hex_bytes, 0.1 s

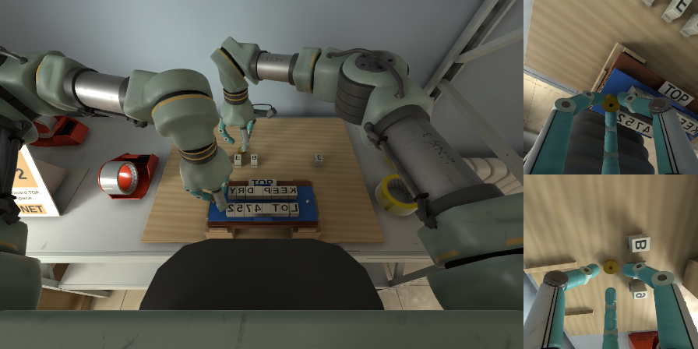R -63 466 460, 0 100 0, -61 -1 -79, 39, tips 0 -28 147, 24 14 147, -24 14 146. L -101 409 234, 0 100 0, 50 0 87, 21, tips 0 19 145, 16 -9 145, -16 -9 145. Base. Head 0 54. Camera 1416, 0 81 58, 100 0 0

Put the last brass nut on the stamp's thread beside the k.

8067FF869800800800B9580080080080080080080080080080B7FA822800800800F41800800800800800800800800800800800800800800
